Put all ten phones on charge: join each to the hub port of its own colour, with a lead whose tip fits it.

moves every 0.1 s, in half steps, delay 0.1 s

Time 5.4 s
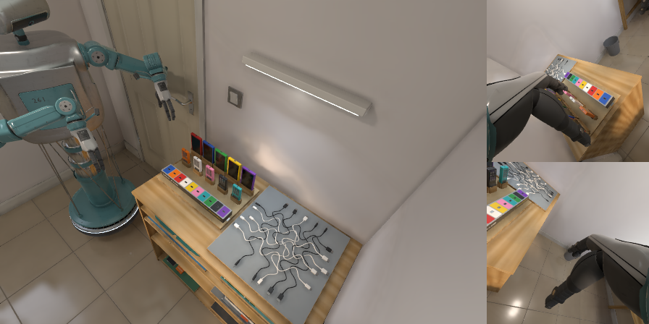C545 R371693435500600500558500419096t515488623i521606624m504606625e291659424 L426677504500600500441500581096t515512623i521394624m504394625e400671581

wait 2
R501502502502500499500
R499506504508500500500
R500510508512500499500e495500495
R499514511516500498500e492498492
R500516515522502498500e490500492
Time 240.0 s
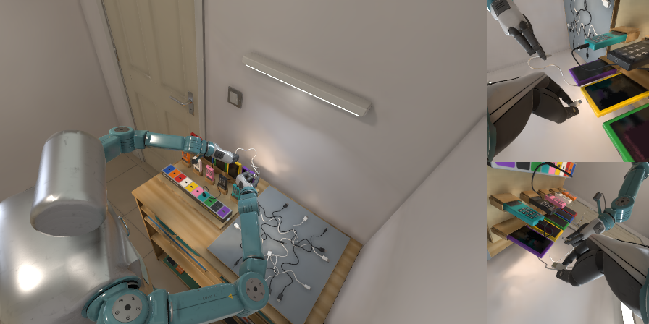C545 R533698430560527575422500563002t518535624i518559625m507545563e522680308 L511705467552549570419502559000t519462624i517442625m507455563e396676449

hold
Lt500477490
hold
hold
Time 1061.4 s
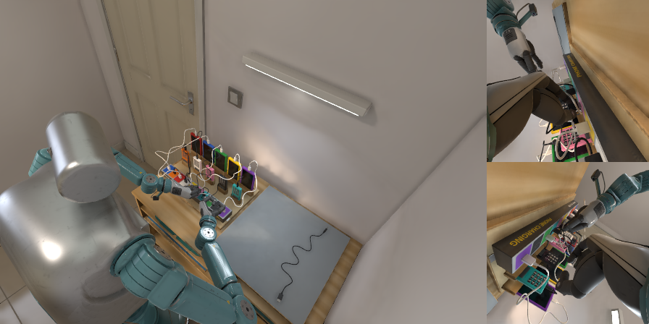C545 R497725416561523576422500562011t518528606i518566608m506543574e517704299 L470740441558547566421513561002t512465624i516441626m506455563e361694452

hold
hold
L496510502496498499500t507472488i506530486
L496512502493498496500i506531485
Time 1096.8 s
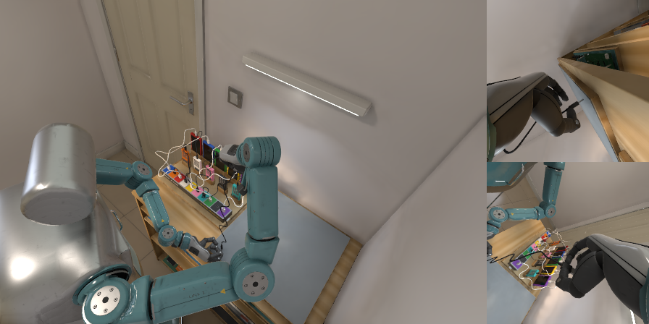C545 R511636382526591532422500563005t521532607i522558608m506546563e521645309 L502747374580531551447498585011t518471606i518435607m506456574e411703424

L512504507
hold
hold
hold
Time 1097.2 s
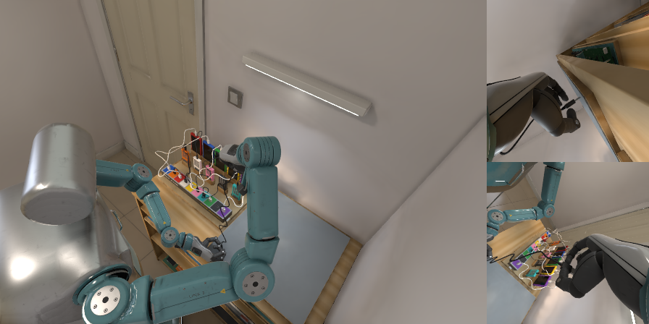C545 R511636382526591532422500563005t521532607i522558608m506546563e521645309 L505747375580528552446499584011t518471606i518435607m506456574e412704423

Lt500495500i500504500
hold
Li501505500
Li501505500
Lt500499500
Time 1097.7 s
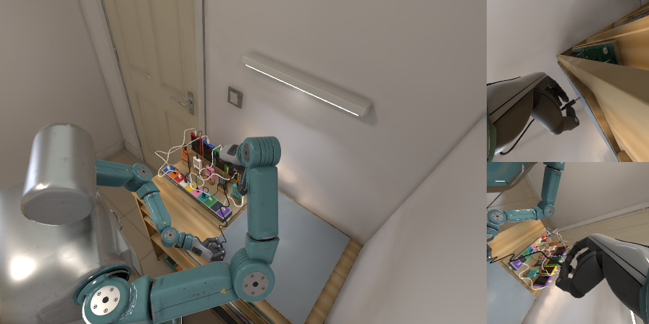C545 R511636382526591532422500563005t521532607i522558608m506546563e521645309 L505747375580529552446499584005t518467606i518438608m506456574e412704423

Lt500498500i500505500
Lt500498500i500505500
Lt500497500i500505500
Lt500501500i500500499
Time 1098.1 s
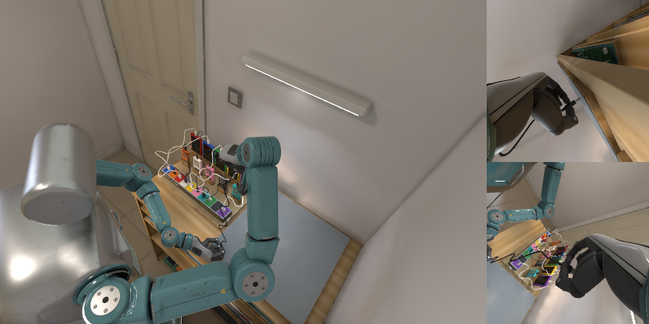C545 R511636382526591532422500563005t521532607i522558608m506546563e521645309 L505747375580529552446499584000t518465607i519444608m506456574e412704423

Lt501492495i502508495m500500498
Lt502483489i504516489m500500497
Lt503478485i504520485m500500497
L501496503499498502500m500500497
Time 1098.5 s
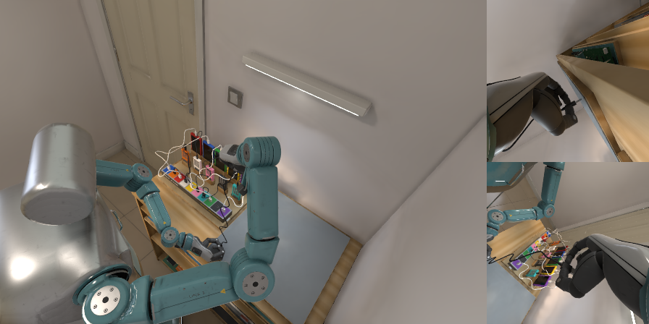C545 R511636382526591532422500563005t521532607i522558608m506546563e521645309 L505747375580529552446499584000t518464605i519446607m506456573e412704423

L503486503497496503500t502481488i504518487m500500497
L508470508492494508500t502485491i503515490m500500497e514476512
L512454514490490513500t501489494i502512493m500500497e522464520
L509436519487488516500t501490495i502511494m500500497e523454527
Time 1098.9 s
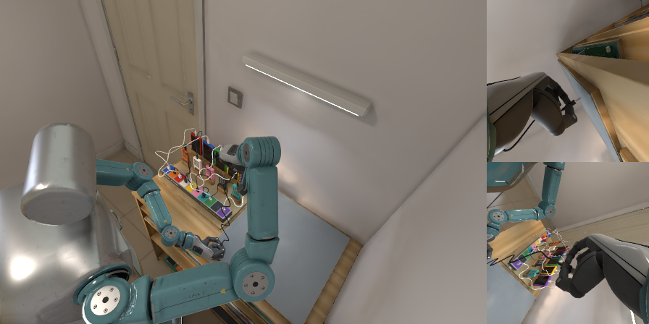C545 R511636382526591532422500563005t521532607i522558608m506546563e521645309 L506743376577534554443499582000t518463606i519446608m506456568e414700425

L504424526486488518500m500500497e518444536
L494414534486490518500e509436545
L483408541487492516500i502510493m500500497e498432551
L473408545488494512500t502487492i503512491m500499498e488430556
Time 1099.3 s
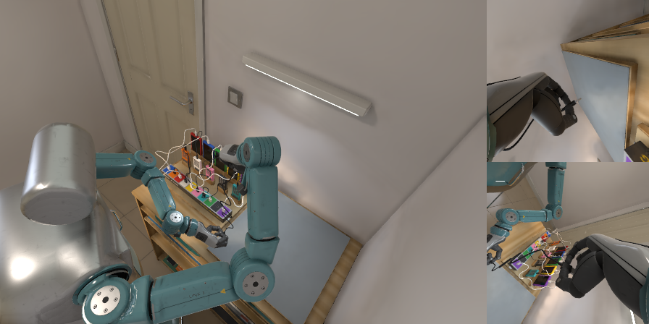C545 R511636382526591532422500563005t521532607i522558608m506546563e521645309 L506729381569547555437500578000t518463606i519446608m506456565e417691432

L467406547491496511500t502485491i503515490m500499498
L467412547491496511500t502482489i504516488
L471422542492498510500t503480488i505518486
L478438532492498508500t503478486i505520484
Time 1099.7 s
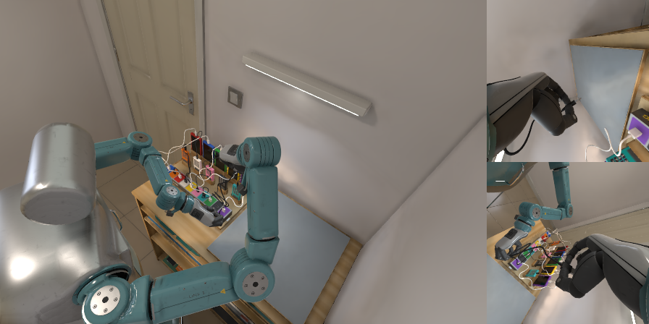C545 R511636382526591532422500563005t521532607i522558608m506546563e521645309 L499710391562557553435500576000t518463606i519446608m506455563e413676443

L484458522496498505500t503479486
L491478511498498504500t502483489i504517487m500499499
Lt502487492i503514490m500499498
L499498502t501490495i502511493
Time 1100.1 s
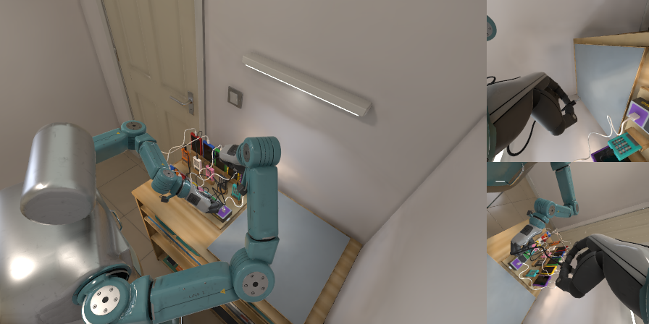C545 R511636382526591532422500563005t521532607i522558608m506546563e521645309 L495701396560561552434500575000t518463606i519446608m506455562e409668448

Lm501500500
Lm500500501
hold
hold
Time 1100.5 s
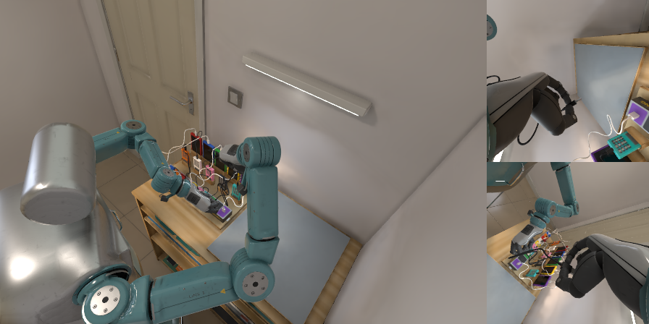C545 R511636382526591532422500563005t521532607i522558608m506546563e521645309 L495700396559562552434500575000t518463606i521446608m507454562e409668448

hold
hold
hold
hold
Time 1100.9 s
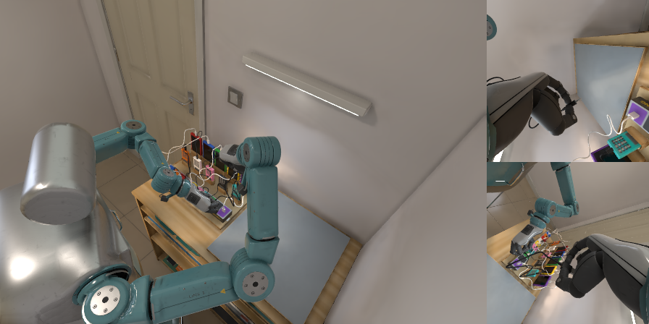C545 R511636382526591532422500563005t521532607i522558608m506546563e521645309 L495700396559562552434500575000t518463606i521446608m506454562e409668448

hold
R503506497497502501500 L500496500502502501500
R507514494497504503500 L501490498506502502500
R510524491495506507500 L499480497509502504500
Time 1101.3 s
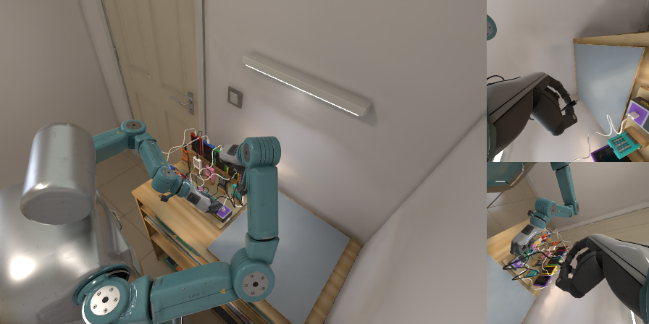C545 R511637382526591532422500563005t521532607i522558608m506546563e521645309 L495700396559561552435499576000t518463606i521446608m506454562e409667448

R515534489494510508500 L500470496516504504500
R522546483491514511500 L498460495519508506500
R528556479488518514500 L496452494524508510500e524434490
R532566476487522516500 L496444494528508512500t503490494m500501501e526422485
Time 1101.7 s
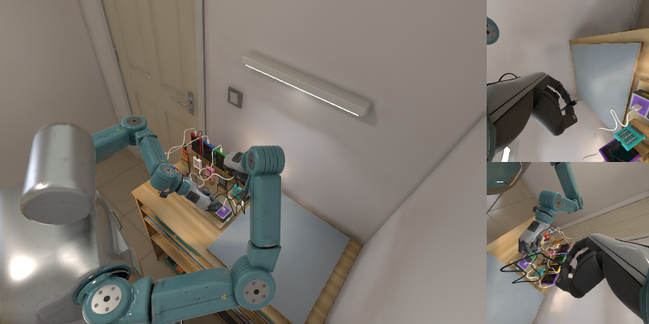C545 R514644379522594526427499568005t521532607i522558608m506546563e522650306 L495694395559558556437489577000t518463606i521446608m506454562e412660447

R535574473486524518500 L495438491530510512500
R538576472484524517500 L495434491531512513500
R535576473483524519500e501530461 L497434492533512514500
R532574476485524520500 L498438490534510512500
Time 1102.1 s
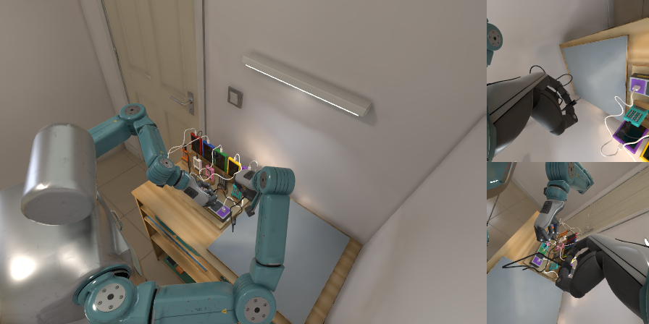C545 R521659373513598512440498580005t521532607i522558608m506546563e523658298 L494681394559550564445467577000t518463606i521446608m506455563e417644444

R526572479488524519500 L499440491532510511500
R521570487490522518500 L503442493531510513500
R515566491490522518500 L507444494531510513500
R506562496492520518500 L510448491532512511500
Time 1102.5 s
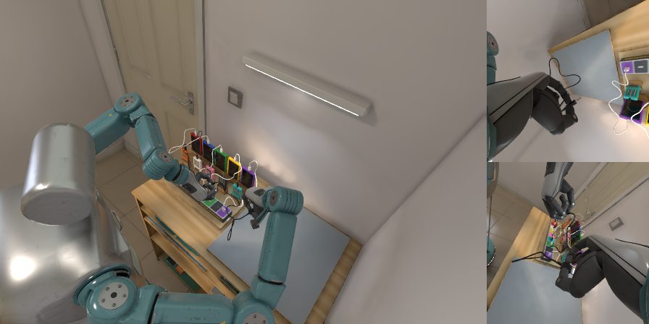C545 R527675369500600502455498589005t521532607i522558608m506546563e523665291 L494667393560539570455444570000t518463606i521446608m506455563e420630437

R500558500495520517500 L513452490532512511500
R496556505495520517500 L516454494534510512500
R493556506495520517500 L518454494534510512500
R491556507497520518500 L518456494532510511500t503487493i501513490
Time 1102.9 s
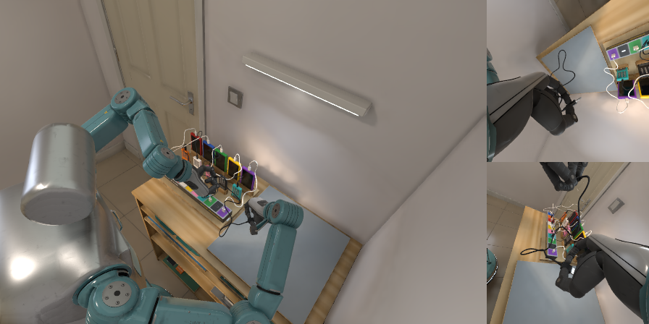C545 R526689369485599497471498596005t521532607i522558608m506546563e521673287 L497655391564526573468423555000t518463606i521446608m506455563e423619426

R491554507497520518500 L516456494531512513500t503485491i502515488
R491554505497520518500 L516454494531512513500i502515489
R491556505497518518500 L516454492532510511500t502490495i502511493m500499499
R491556505497518518500 L518456494534510512500t501489494i502511492
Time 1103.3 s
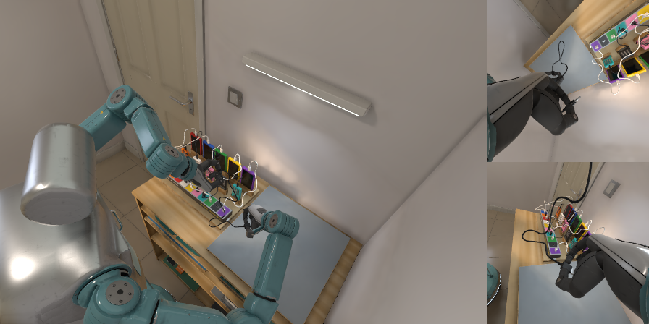C545 R524699370472596498484498599005t521532607i522558608m506546563e519678285 L500646390567516572479411540000t520463606i519446608m506455563e424614420

R492554508498520516500 L516456494532512511500t501490495i502510493e500470459
R492554508498520514500 L515458495530510511500
R491556507497518512500e490520487 L513464495527508509500i501511492
R489556506498514510500 L510472496521508507500m500501501
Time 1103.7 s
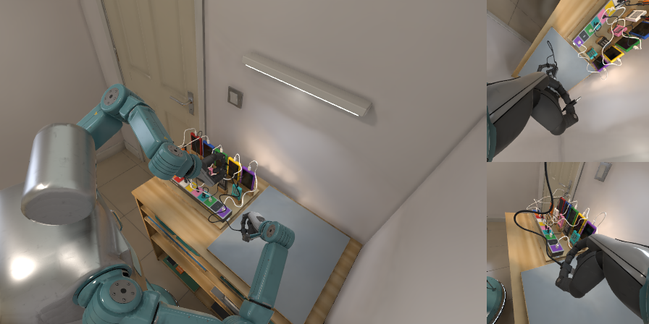C545 R522711371460592501498499600005t521532607i522558608m506546563e517684283 L504636388572506569489402519000t520463606i521446608m506454562e425608412

R489554506498514506500 L508478497517506505500
R488554508500512500500 L504484500511504505500
R488554508499510497500 L503488499507502503500
R488550508500508496500 L503494499
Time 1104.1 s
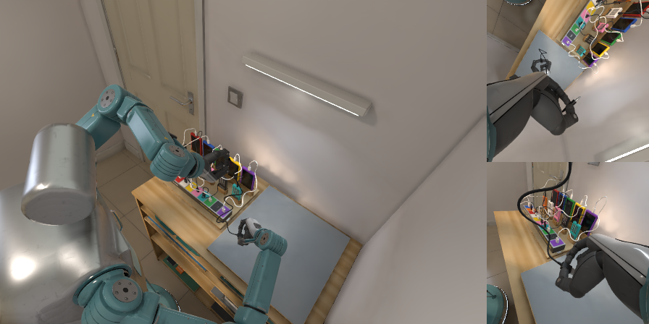C545 R520723373457590504509500600005t521532607i522558608m506546563e514688281 L506631388575500567494400507000t519463606i519446608m506455563e425606407

R490544509500506494500
R492536508500504494500
R493528506500504496500
R497518503499504497500
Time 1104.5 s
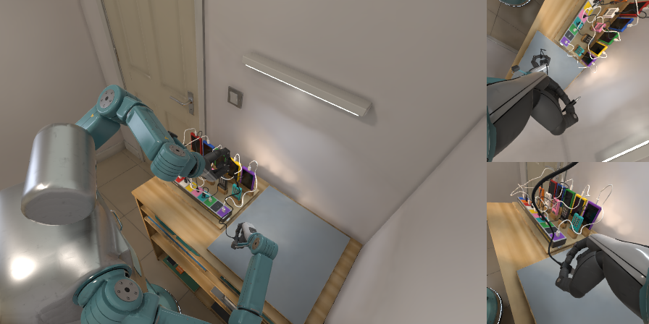C545 R518733375460592505513500599005t521532607i522558608m506546563e512692280 L506630388575500566495400505000t519463606i519446608m506455563e425606407

R497512501
R497506501
hold
hold
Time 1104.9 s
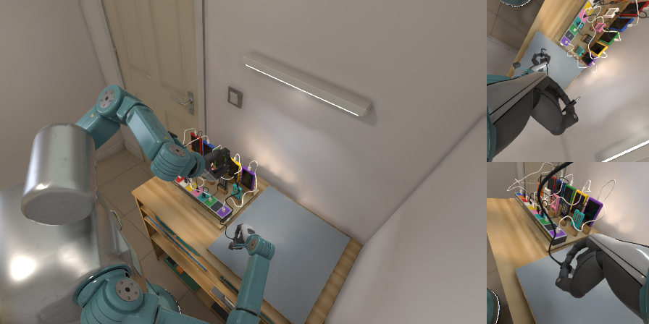C545 R517736375461592506515500599005t521532607i522558608m506546563e512693280 L506631388575500566495400505000t519463606i519446608m506455563e425606407

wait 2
Rt501506497i499491495
Rt500501499i499498499
Rt500499500i500501500
Rt500498500i501501500
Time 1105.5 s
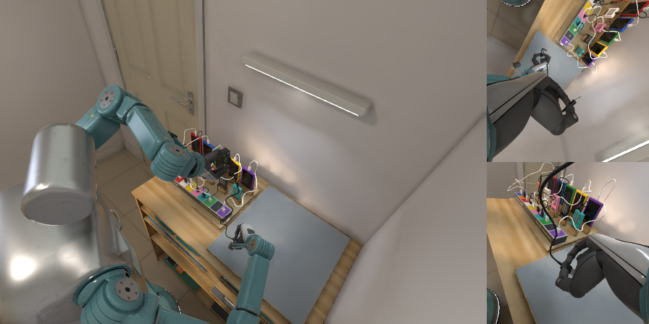C545 R517736375461592506515500599005t521532607i521559609m506546563e512693280 L506631388575500566495400505000t519463606i519446608m506455563e425606407

Rt500497500i501502499
Rt500497500i501502500
Rt499493500i500508500m500499503
Rt498494501i498509500m500499506
